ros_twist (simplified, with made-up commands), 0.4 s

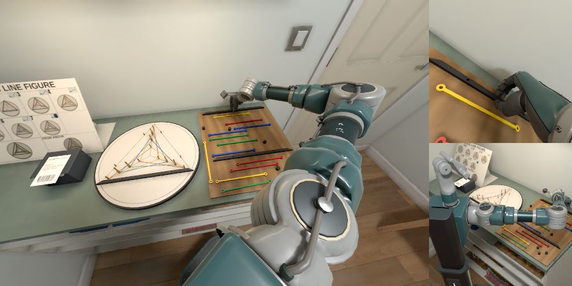R 486 -589 23, 6 -4 -100, 82 -57 7, 7, tips 15 37 124, 23 58 125, 6 59 125, -9 41 58, -20 38 54. Base. Head -45 51. Camera 105 -59 527, 44 -44 -78, -71 -71 0

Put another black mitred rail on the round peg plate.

twist: {linear: {x: 0.000, y: 0.000, z: 0.040}, angular: {x: 0.00, y: 0.00, z: 0.00}}
gripper: {position: 0.000}
thumb: {thumb_x: 0.000, thumb_y: 0.000, thumb_z: 0.000}
index: {index_x: 0.000, index_y: 0.000, index_z: 0.000}
middle: {middle_x: 0.000, middle_y: 0.000, middle_z: 0.000}
ring: {ring_x: 0.000, ring_y: 0.000, ring_z: 0.000}
little: {little_x: 0.000, little_y: 0.000, little_z: 0.000}
cmd_vel: {linear: {x: 0.000, y: 0.000}, angular: {z: 0.000}}
head: {pan: 0.00, tilt: 0.00}
